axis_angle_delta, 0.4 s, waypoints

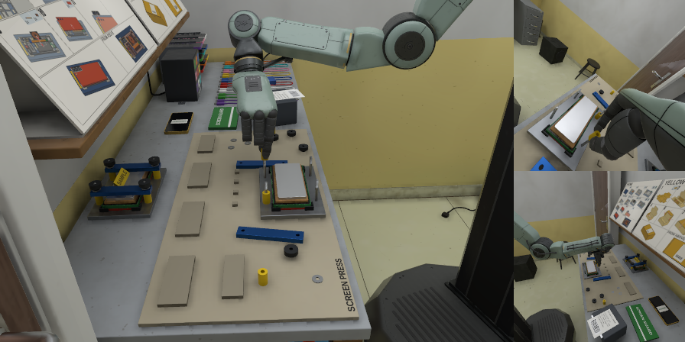R 577 -152 96, 1 4 -100, 23 97 5, 3, tips 19 39 149, 22 68 151, 8 54 78, -14 50 69. Base. Camera 853 602 504, -28 -82 -50, -94 34 -3

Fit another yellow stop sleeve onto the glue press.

position: 0.0 0.0 -0.3; gripper: 0.0; thumb: 0.2 0.9 -0.2; index: 0.1 -0.9 -0.3; middle: 0.0 0.0 0.0; ring: 0.0 0.0 0.0
base: 0.0 0.0 0.0
